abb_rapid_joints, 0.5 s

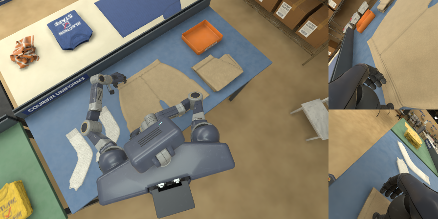R joints 11 59 -95 112 64 -61 -14, 218 115 837, 5 2 -100, -37 93 0, 45, tips 15 17 124, 21 77 125, 4 77 125, -12 78 122, -28 80 109. L joints 28 67 -63 47 83 -66 -63, 657 168 838, 13 5 -99, -37 93 0, 45, tips 15 -17 124, 21 -77 125, 4 -77 125, -12 -78 122, -28 -80 109. Torso joints 532. Base. Camera -24 0 2016, 33 -7 -94, -26 -97 -1
T_ROB_R: MoveAbsJ [10.8,58.6,-94.6,111.7,64.0,-60.8,-13.8], vmax, fine, tool0;
T_ROB_R: g_MoveTo 44.9;
T_ROB_R: Set_thumb [15.2,16.8,124.0];
T_ROB_R: Set_index [20.9,76.8,125.3];
T_ROB_R: Set_middle [4.1,76.7,125.3];
T_ROB_R: Set_ring [-12.4,77.8,121.8];
T_ROB_R: Set_little [-27.7,79.7,109.4];
T_ROB_L: MoveAbsJ [27.8,66.5,-62.9,47.5,82.8,-66.1,-63.2], vmax, fine, tool0;
T_ROB_L: g_MoveTo 44.9;
T_ROB_L: Set_thumb [15.2,-16.8,124.1];
T_ROB_L: Set_index [20.9,-76.7,125.3];
T_ROB_L: Set_middle [4.1,-76.7,125.4];
T_ROB_L: Set_ring [-12.4,-77.8,121.7];
T_ROB_L: Set_little [-27.7,-79.7,109.4];
Set_torso [531.7];
Set_base [0.0,0.0,0.0];

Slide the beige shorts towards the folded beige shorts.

T_ROB_R: MoveAbsJ [12.3,56.1,-97.8,109.9,61.8,-58.4,-15.9], vmax, fine, tool0;
T_ROB_R: Set_thumb [15.3,16.5,124.1];
T_ROB_R: Set_index [20.9,76.2,125.4];
T_ROB_R: Set_ring [-12.4,78.0,121.7];
T_ROB_R: Set_little [-27.6,79.8,109.3];
T_ROB_L: MoveAbsJ [26.7,64.4,-62.6,45.2,82.4,-64.2,-65.5], vmax, fine, tool0;
T_ROB_L: g_MoveTo 45.3;
T_ROB_L: Set_thumb [15.3,-17.2,124.2];
T_ROB_L: Set_index [20.9,-76.9,125.3];
T_ROB_L: Set_middle [4.2,-76.3,125.0];
T_ROB_L: Set_little [-27.6,-79.8,109.3];
Set_base [-0.1,0.0,0.0];
